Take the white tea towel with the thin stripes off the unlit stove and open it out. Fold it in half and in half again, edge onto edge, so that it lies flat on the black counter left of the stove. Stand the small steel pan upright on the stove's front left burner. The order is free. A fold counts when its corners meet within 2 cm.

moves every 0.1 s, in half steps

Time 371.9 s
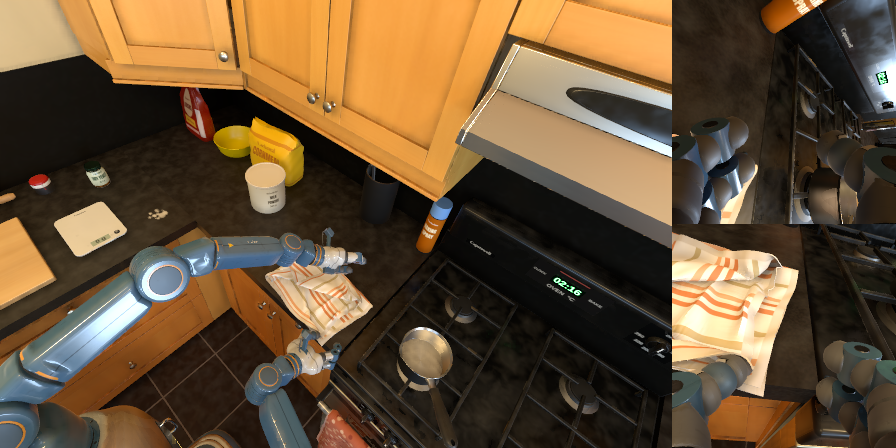C548 R504729336565544562574485434050t500463616i515536617m485535618e502702233 L523700389586547519550418473045t500534616i515467618m485467618e415648339

R503500488503502501500 L476492515468482493500
R503500488 L475492518468482493500
R503500488501502502500 L473492519468482493500
R503498488 L473490519469480495500
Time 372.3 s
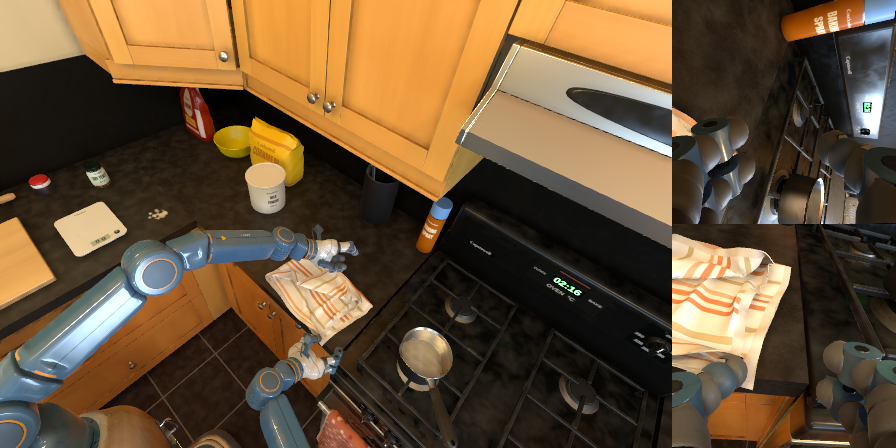C548 R505729334565544562573486433050t500463616i515536617m485536618e503703230 L517699393586546519547412501045t500534616i515467618m485467618e412645341

R501498488500502500500 L473492517469480495500
R499498487501502502500e498508490 L473492517470482492500
R497498488 L470494521470482492500
R497498488503502501500 L469496519468482493500
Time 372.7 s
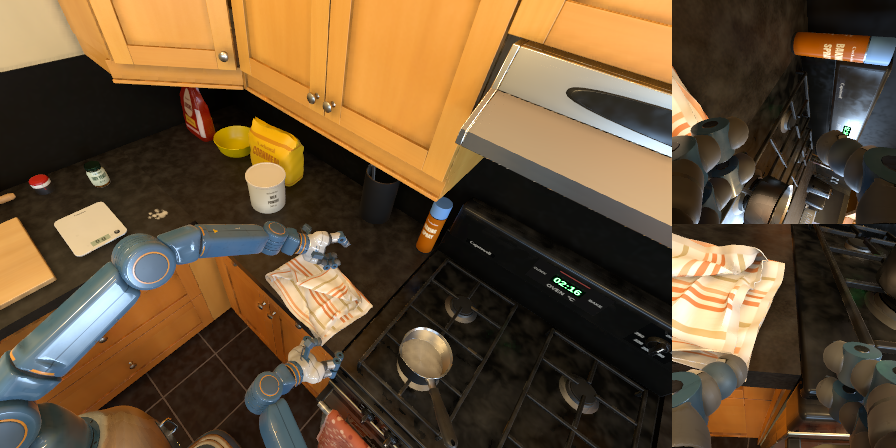C548 R505729331565544561572487432050t500463616i515536617m485536618e503704228 L511697397586547521540413529045t500534616i515467617m485467618e408642342

R497498488 L471494518468482493500
R497496488501502502500 L469494519470480492500
R495496489499500503500 L467496520470480492500
R492496488499500503500 L465496520468482493500
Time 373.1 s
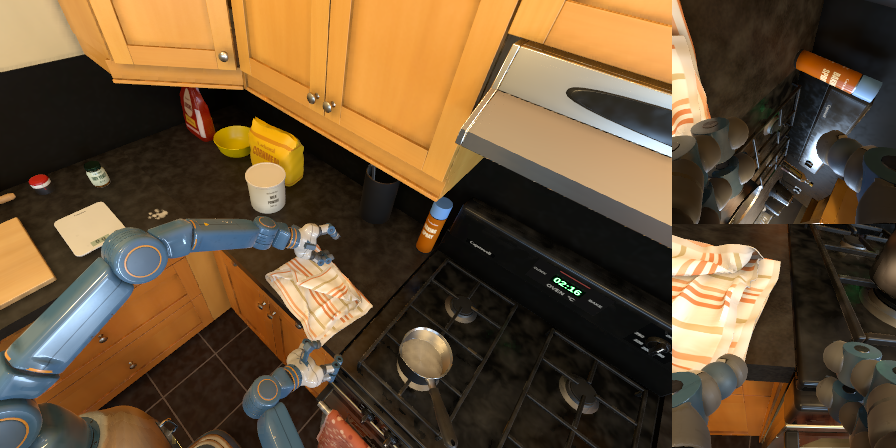C548 R505729329566545561572489431050t500463616i515536617m485536618e503704226 L504696401586546522529421554045t500534616i515467617m485467618e404639344

R491494489502500504500 L466496518468482493500
R491494489502500504500 L467496520470482492500
R490492492 L467498520470482492500
R490490493499500503500 L466498518470482492500
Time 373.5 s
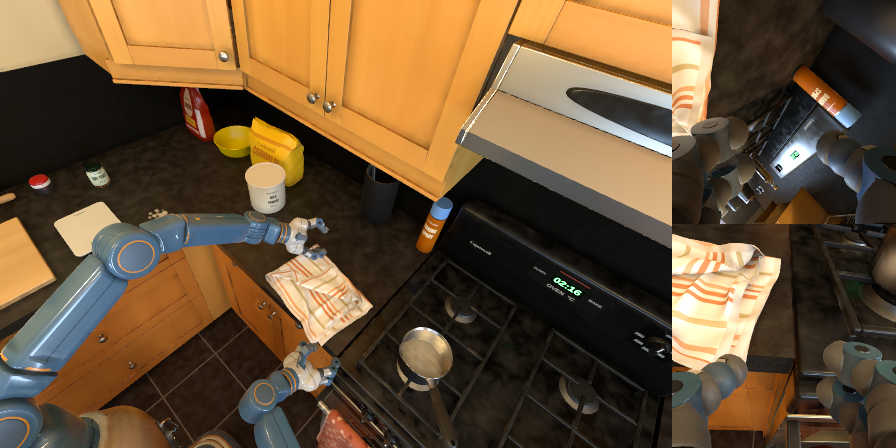C548 R503727327565546561572491431050t500463616i515536617m485536618e503704225 L497696406585547523515435575045t500534616i515467617m485467618e401637345

R491486495500500504500 L466496518470480492500
R490484498500500504500 L466498518468482493500
R490484498498500505500 L468498517468482493500
R491482500497498508500 L471498518470482492500
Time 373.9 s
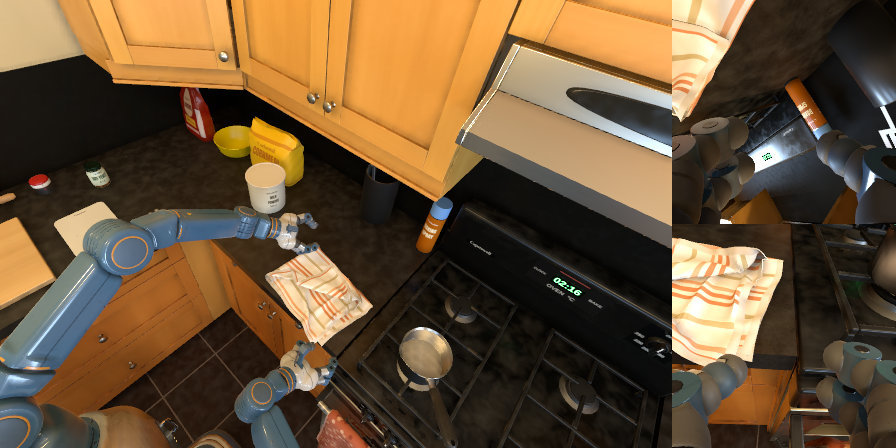C548 R501724326563549561572493431050t500463616i515536617m485536618e504702225 L490696410585547524500455589045t500534616i515467617m485467618e397635345

R492480502497498508500e502494504 L472498515469482490500
R493478503497498508500e502494508 L473498513467484491500
R494476505497498508500e504490509 L473500513468484493500
R492476506497496508500 L472500515470482492500
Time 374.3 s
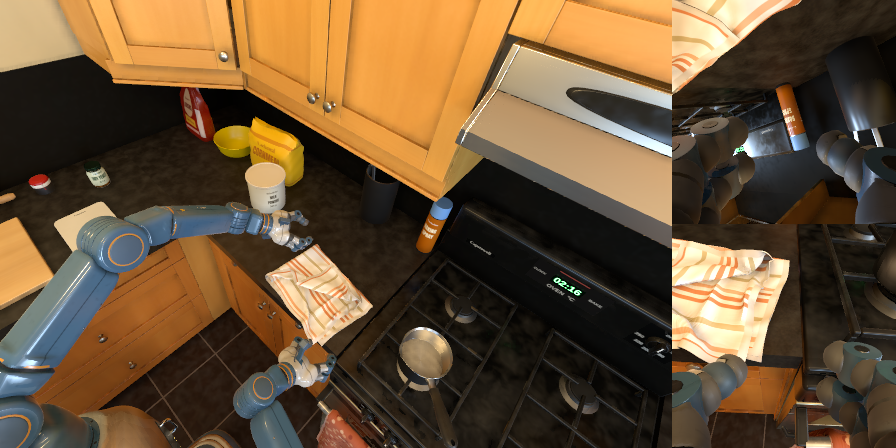C548 R499720327559553561574496432050t500463616i515536617m485536618e504701227 L484695413585547523487476596045t500534616i515467617m485467618e395634346

R492474506495496509500 L472498515469482490500
R492474506495498509500 L471498513469482490500
R492476506497498508500 L474500514470484492500
R492478506498498505500 L477500513472486493500
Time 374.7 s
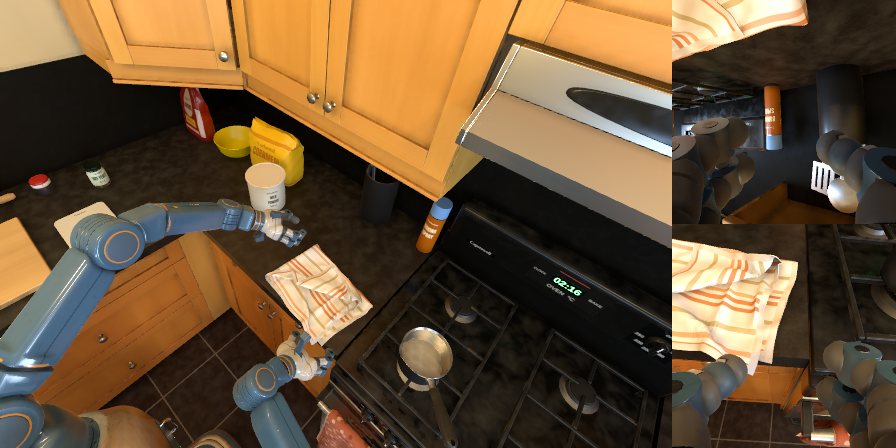C548 R497714328553559560575499434050t500463616i515536617m485536618e505697229 L478695416585547524471503596045t500534616i515467617m485467618e393634347

R495482504498498505500 L482500508480488494500
R496488502 L487498506488492497500
L492500502493496499500
hold
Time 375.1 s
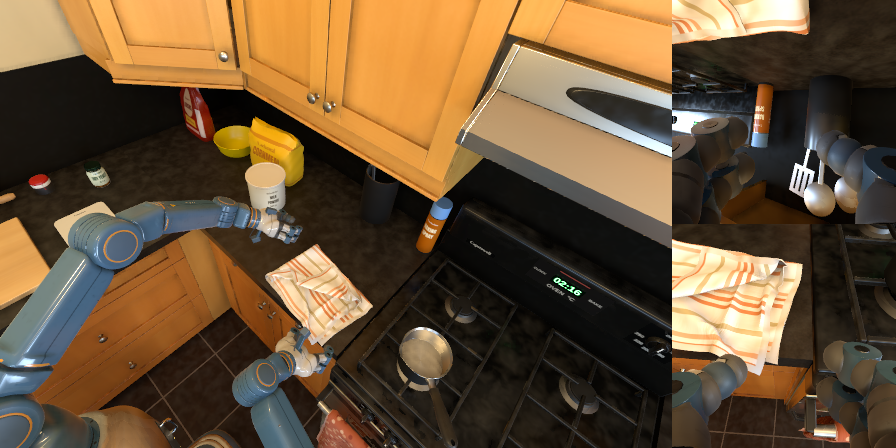C548 R496712329551561560576500435050t500463616i515536617m485536618e506695231 L475696418585547524465515593045t500534616i515467617m485467618e392634347

hold
L500498500
R501498502t500504500i500497500m500496500 Lt500497500i500503500m500504500
R508498507502502504500t500506500i500495500m500494500e495508504 L503500501495496498500t500498499i500502499m500502499
R516500517503504507500i500495500 L503500503488490497500t500493498i500506498m500506498
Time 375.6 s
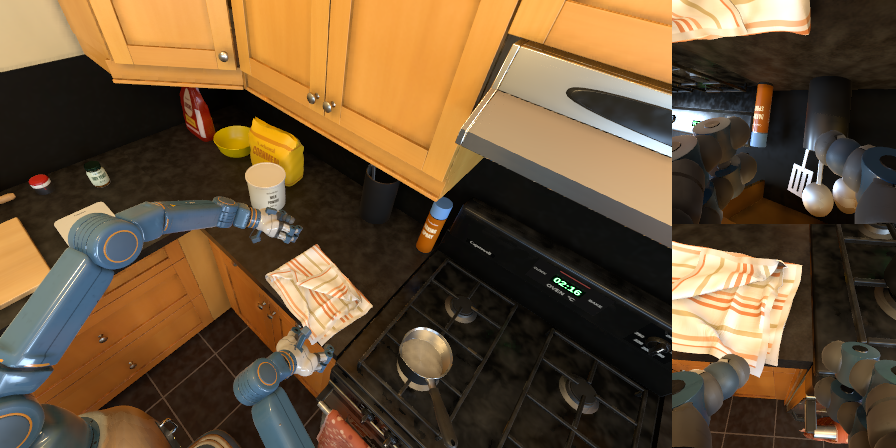C548 R497712330551561560576501435045t500465616i515534617m485533618e506696231 L475696418585547524464517592042t500533616i515468617m485469618e392634347

R526500528505506511500t500505500i500495500m500495500 L504500505480486496500t500497500i500504500m500503500
R533498533508510512500t500502499i500498499m500498499 L506500504475482494500t500495499i500504499m500504499
R536498536510510513500t500507498i500495499m500494498 L508502503472480493500t500500501i500500501m500500501
R536500536509510514500t500502499i500499499m500498499e491510519 L506502504472480493500t500498500i500501500m500502500
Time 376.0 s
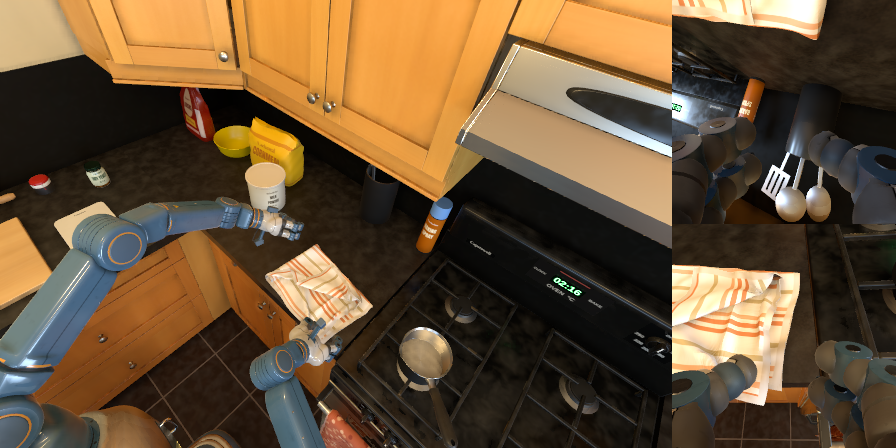C548 R504712337549563560571511430036t500470616i515530617m485528617e505696234 L476696419584548527454535582034t500528615i515472617m485472617e394634347

R535500537509510514500t500505498i500496499m500495499e491510524 L507500506472480493500t500493497i500506498m500506498
R535500539510510513500t500498501i500499501m500501501e491506524 L507500506472480493500t500501500i500500501m500500501
R537502538510510513500e491504524 L506502504472480493500t500503501i500499501m500498501
R536504534508510512500e491504524 L507502506474480492500
